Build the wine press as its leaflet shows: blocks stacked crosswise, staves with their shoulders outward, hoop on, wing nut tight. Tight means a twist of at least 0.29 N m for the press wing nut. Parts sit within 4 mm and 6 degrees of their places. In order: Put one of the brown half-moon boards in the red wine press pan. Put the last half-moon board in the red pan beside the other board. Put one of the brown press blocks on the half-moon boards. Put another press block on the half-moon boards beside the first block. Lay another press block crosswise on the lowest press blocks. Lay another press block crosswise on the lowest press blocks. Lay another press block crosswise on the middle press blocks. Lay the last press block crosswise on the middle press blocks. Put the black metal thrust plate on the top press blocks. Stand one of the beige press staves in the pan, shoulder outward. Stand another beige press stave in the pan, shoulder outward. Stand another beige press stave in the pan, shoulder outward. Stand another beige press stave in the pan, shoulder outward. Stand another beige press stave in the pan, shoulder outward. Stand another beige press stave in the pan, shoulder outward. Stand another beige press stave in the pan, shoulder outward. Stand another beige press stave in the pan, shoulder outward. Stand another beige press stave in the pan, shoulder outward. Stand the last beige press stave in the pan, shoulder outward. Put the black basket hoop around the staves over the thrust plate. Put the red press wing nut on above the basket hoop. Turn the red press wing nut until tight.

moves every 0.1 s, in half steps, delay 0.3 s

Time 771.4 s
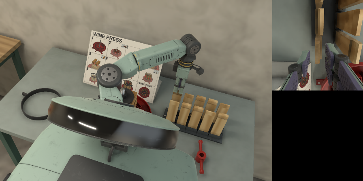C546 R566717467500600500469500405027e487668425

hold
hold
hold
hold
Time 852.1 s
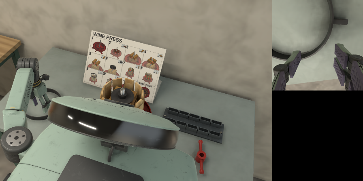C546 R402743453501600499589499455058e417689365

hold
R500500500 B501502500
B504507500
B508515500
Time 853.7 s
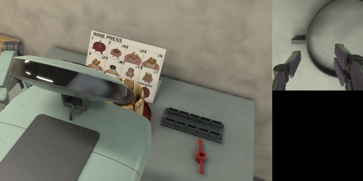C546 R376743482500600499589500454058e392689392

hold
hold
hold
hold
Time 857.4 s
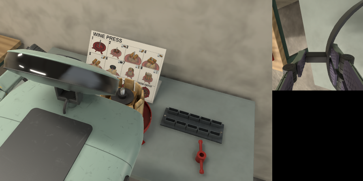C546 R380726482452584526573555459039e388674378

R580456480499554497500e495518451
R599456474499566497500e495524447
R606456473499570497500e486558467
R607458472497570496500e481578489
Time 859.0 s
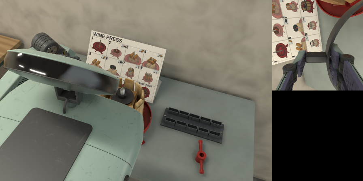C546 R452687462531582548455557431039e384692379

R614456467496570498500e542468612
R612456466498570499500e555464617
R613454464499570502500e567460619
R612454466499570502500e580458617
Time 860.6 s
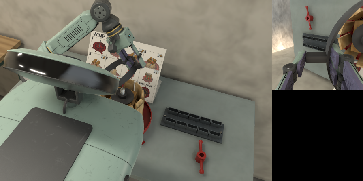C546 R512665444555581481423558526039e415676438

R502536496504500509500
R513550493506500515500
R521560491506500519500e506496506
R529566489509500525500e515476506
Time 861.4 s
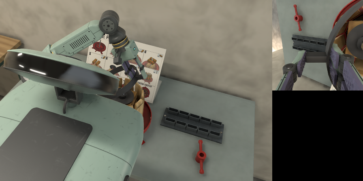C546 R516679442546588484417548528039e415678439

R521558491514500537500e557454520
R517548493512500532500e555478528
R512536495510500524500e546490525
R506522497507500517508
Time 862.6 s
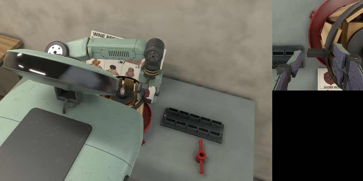C546 R527704438496600501405495532052e441660447

R505506498511500529500e569492511
R503506499509500521500e552506513
R500504500503500511500
hold
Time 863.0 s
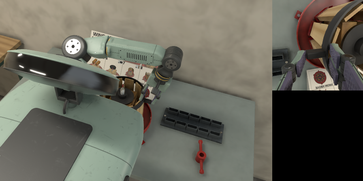C546 R528705438471595510410469531041e457654449

hold
R500502500501500498515
hold
hold
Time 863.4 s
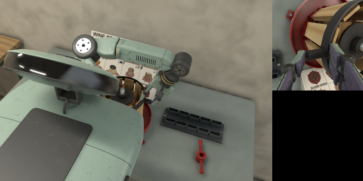C546 R528706438461591513414459529041e464655451

hold
hold
hold
R500496500
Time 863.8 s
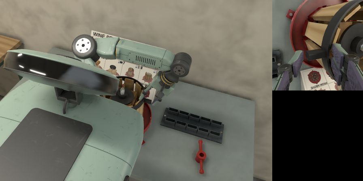C546 R528706438462591514413459529053e464655451

R500478500
R500458500e499478486
R507458495498502499500e504476484
R519470485497506496500e513482489
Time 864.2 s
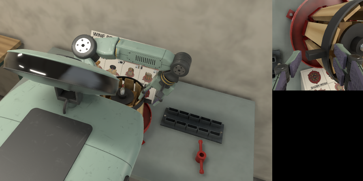C546 R528706438462591513413460529056e464655451

R547498469496512491500e534496500
R571522454493520487508e554506509
R590548449493526485500
R598566453492526482500
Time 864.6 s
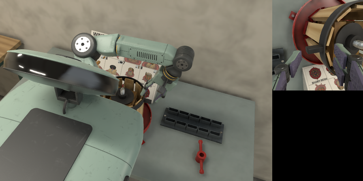C546 R531698436464592513413462532056e465651448

R599582456489522483500
R595590459491512484500
R588592455493492485500e579572523
R586592447493474485500e580572516
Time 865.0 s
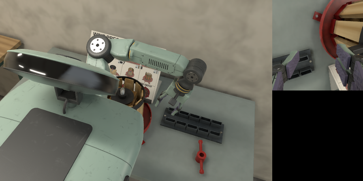C546 R549709426476596513417473548064e478654451

R585590440493462485500
R586582435493458483500
R587574433493462483500
R587566436494466481500
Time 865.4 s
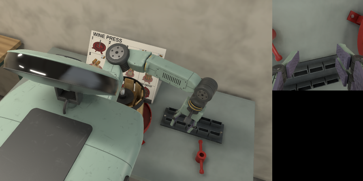C546 R567727417485599507411483542064e495667455

R577552446496476482500
R558534461497484485500
R532518479
hold
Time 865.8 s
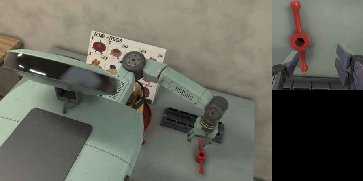C546 R585742404495600500402495519064e511674452

hold
hold
R501524503
R503550504
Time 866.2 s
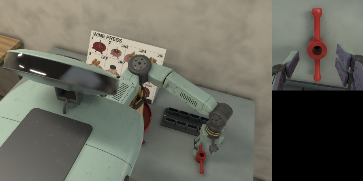C546 R591745400499600499401499514064e516677450

R502558501500498500500
R500548500
R498532499
R500520500500500500460
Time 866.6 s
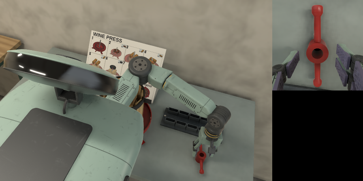C546 R591752401500600499401500514064e517679451

R500508500500500500460
R500502500500500500460
R500500500500500500460
R500500500500500500460
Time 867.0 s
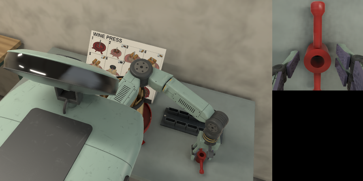C546 R591758401500600499401500513061e518682451

R500500500500500500460
hold
hold
hold
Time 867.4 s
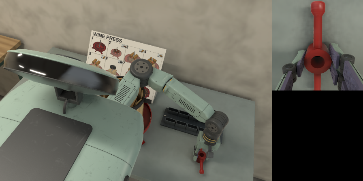C546 R591758401500600499401500513040e518683451

hold
R500496500
R500472500
R499440502
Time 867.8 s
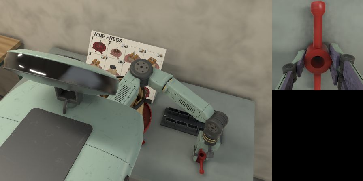C546 R591758401500600499401500513039e518683451

R492404507500498500500
R483382511500496500500
R462378523500490500500e452464513
R442388535500486500500e436478522
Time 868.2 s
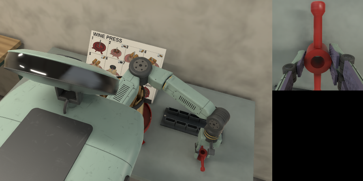C546 R591750401500600499401500513039e517680451

R422408546500480500500e415478526
R407418554500476500500e397468521
R400426555501472503500
R398428554501470503500
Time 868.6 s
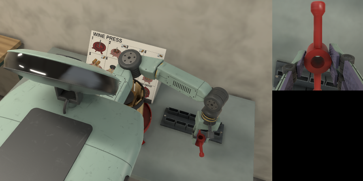C546 R582727406501600499400501505039e507672453

R399430552499470502500
R397430551499472502500
R394428552501470503500
R395430550501470503500
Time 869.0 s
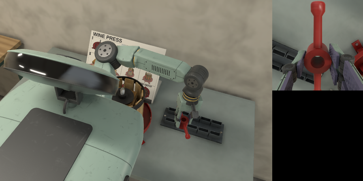C546 R562712417501600499401501486039e485666457

R393436551499472502500
R393446551499472502500e382490465
R387460557501470503500e379496459
R385474560501470503500e386512458
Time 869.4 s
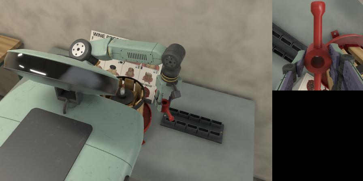C546 R540698427501600499406500466039e461663455

R385488565499470502500e386524454
R389498565499470502500e394520444
R406502556501474503500e410498435
R431502542502480501500e436490442
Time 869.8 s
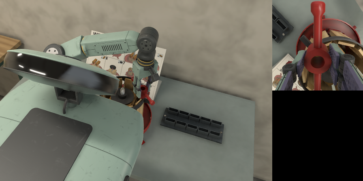C546 R517691438500600499415500448039e437664447

R464500524e466492466
R486500508
hold
hold
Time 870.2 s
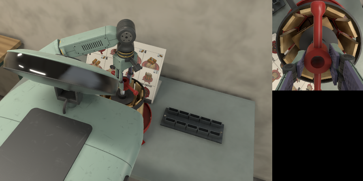C546 R500692448500600499425500434039e418665436

hold
hold
hold
R503498499
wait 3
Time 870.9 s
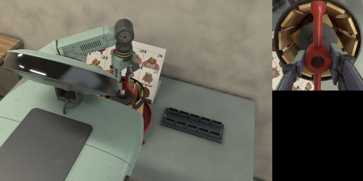C546 R499692448500600500425500434039e417665434

R498502499
R497506496498500499500
R497514496
R498518499
R500518500
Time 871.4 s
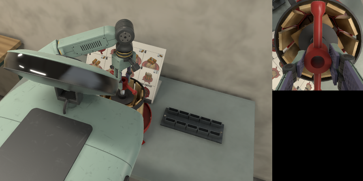C546 R500692448500600500425500434039e417665434

R500516500
R500510500
R500506500500506500500
R498502499500542500500e500498500
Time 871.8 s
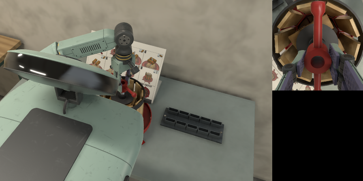C546 R499696448500600499425500434039e416668435

R498502499500584500500e498492495
R498502499500606500500e498494495
R500502500500610500500e501504503
R500502500500610500500e500498500
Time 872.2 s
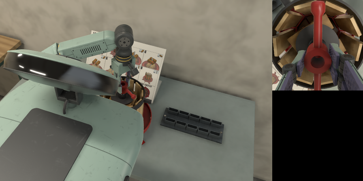C546 R499698448500600499418500443039e416669435

R500500500500610500500e498498499
R500500500498608499500e497496496
R500500500499604497500e503516511
R500500500499566497500
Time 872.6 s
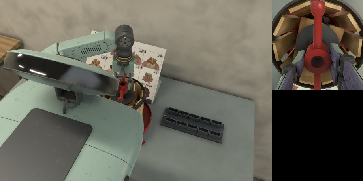C546 R499698448499600499401500516039e416668435

hold
R500500500498504499500
hold
hold
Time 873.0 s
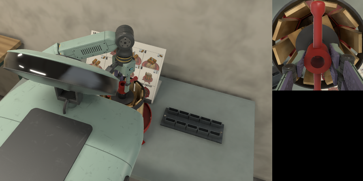C546 R499698448499600499433500574039e417670436

R500502500500500500514
R500502500500500500512
hold
hold
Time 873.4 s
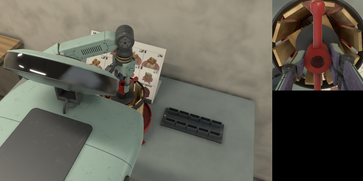C546 R499698448499600499434500575039e417670437

hold
hold
R500496500
R500474500
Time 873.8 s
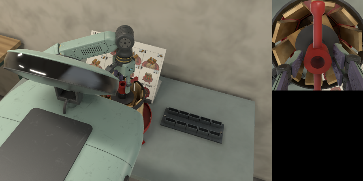C546 R499698448499600499434500575052e417670437

R501452498501500498500
R505454496
R511474488500500500460
R522490476498500499460e514476499
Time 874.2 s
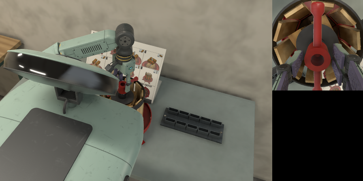C546 R499695448499600499434500575052e417670437

R532498463500500500460
R535502457500500500460
R533504461500500500463
R523508474
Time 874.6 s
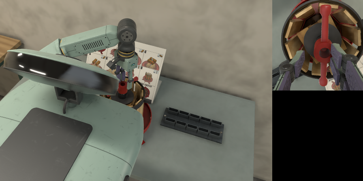C546 R502690444500600499434501575041e420665436

R511516483
R496534486
R479546484
R449534486e447536476
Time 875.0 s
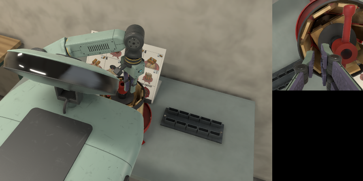C546 R508691438499600500434500575006e424661437

R421512491e428534452
R402500524e419528431
R406500563e430516428
R445502600e473496462
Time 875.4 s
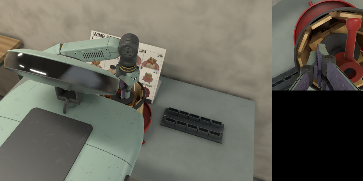C546 R501698435500600500434500575000e418666436

R487502620e515488510
R549502607e558478557
R594502574e584482580
R617502519e591476575
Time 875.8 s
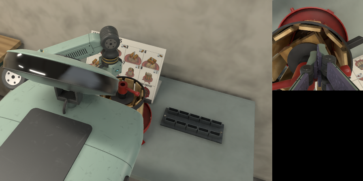C546 R486698449501600499434501575000e405670424

R617502466e582472554
R581500414e548464517
R536498385e509474491
R475498384e462492465
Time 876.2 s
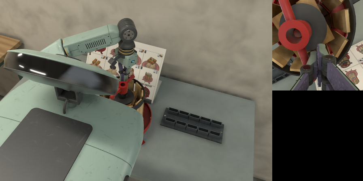C546 R505699460500600498434501575000e420666437

R424500410e427522451
R391502461e403538431
R381502513e407554433
R407500566e442552464
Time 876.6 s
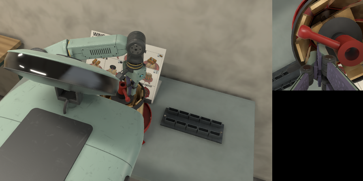C546 R508699438499600500434499575000e423661437

R443502604e480528491
R503504616e526494528
R553502607e560476558
R600502564e584466571
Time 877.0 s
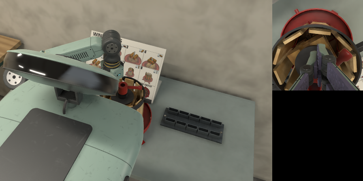C546 R487699443501600500434501575000e406671425

R618502517e591460563
R607500454e571460537
R577498410e545462513
R522500384e499476486
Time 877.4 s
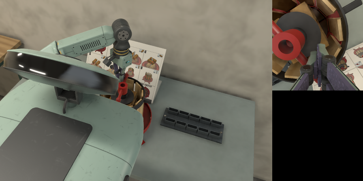C546 R500700461500600498434501575000e416668435

R470500383e458496464
R418500421e421526445
R386500463e399542426
R385502524e409554437
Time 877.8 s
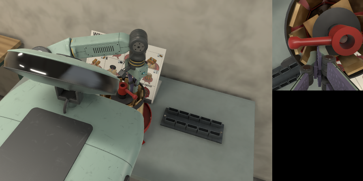C546 R511700443499600500434499575000e425661438

R406502572e443556467
R455504608e491534509
R503504620
R562502600
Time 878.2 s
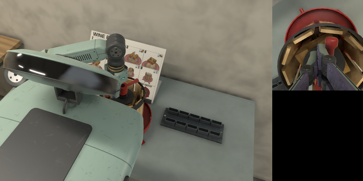C546 R491700439501600500434500575000e408668425

R602502563
R617502502e587458557
R609500450e574456536
R565498406e536464508
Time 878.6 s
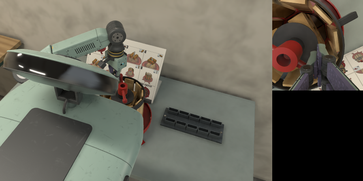C546 R494700459500600498434501575000e411672432

R521498382e499476486
R458500388e450502461
R412500423e418530446
R386502479e403556440
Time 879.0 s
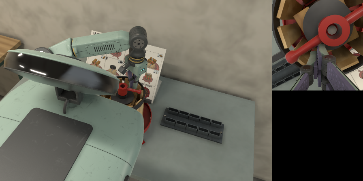C546 R512701448499600500434500575000e426664441

R382502529e407546424
R413502580e445528450
R453502611e489514494
R518502617e538498548
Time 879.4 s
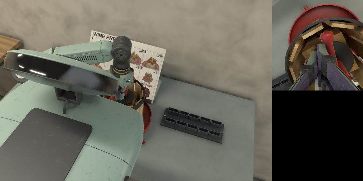C546 R495701436500600501434500575000e412668431

R570504597e571480571
R608502552e588466573
R619502499e591474568
R600500450e571478546
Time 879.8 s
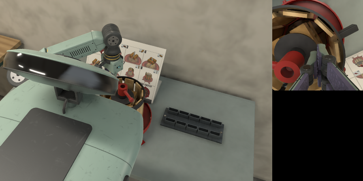C546 R490701457501600498434501575000e408672428

R568500421
R528500415
R501500423
R483500439
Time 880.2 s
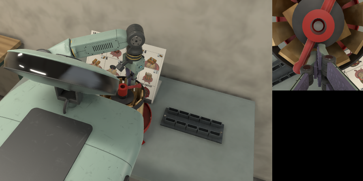C546 R511702454499600499434500575000e425667441

R475500454
R476500469
R477500476
R481500481
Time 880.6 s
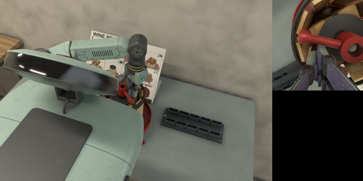C546 R511702440500600501434500575000e425664440

Re491496491
hold
hold
R497490501
